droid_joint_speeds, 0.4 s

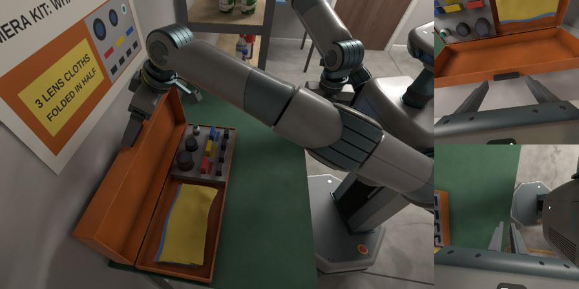R joints 140 22 -95 132 -44 72 26, 301 -44 947, 0 0 -100, -96 26 0, 19. L joints 125 2 -114 39 -62 73 20, 848 26 1087, 51 -14 -85, 26 96 0, 104. Torso joints 461. Base. Camera 668 466 1503, -5 -65 -76, -100 10 -2

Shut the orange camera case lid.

[0.00, 0.00, 0.00, 0.00, 0.00, 0.00, 0.00, 0.86, -0.02, 0.01, -0.01, 0.03, -0.01, -0.03, 0.02, 0.30, 0.000, 0.000, 0.000, 0.000]
